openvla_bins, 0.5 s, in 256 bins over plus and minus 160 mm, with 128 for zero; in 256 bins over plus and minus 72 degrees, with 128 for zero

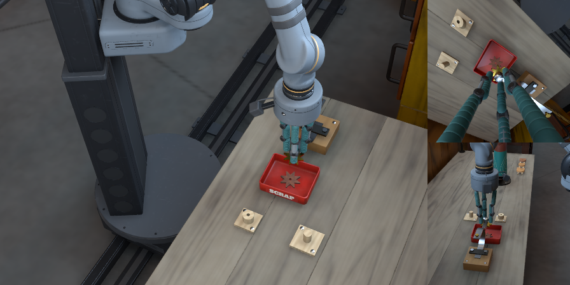R 185 18 1422, 6 64 77, -77 -46 44, 29. Base. Camera 1212, -6 -64 -76

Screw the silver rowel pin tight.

128 128 128 128 128 128 29 128 128 128
